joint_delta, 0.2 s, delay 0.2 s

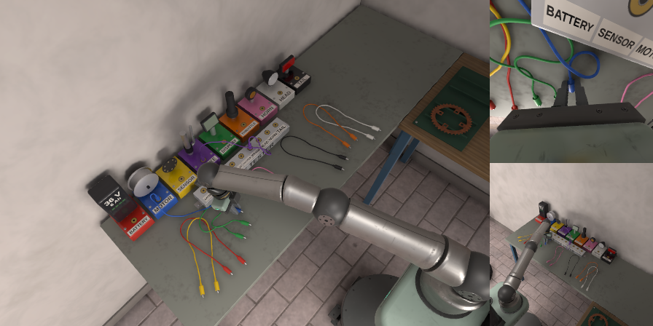R joints -17 74 13 30 -13 92 0, 673 226 16, -25 -11 -96, 40 -92 0, 13. Torso joints 514. Camera 277 479 1117, 39 -32 -86, -72 -69 -7

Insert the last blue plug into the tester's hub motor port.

R525392503698504415513488
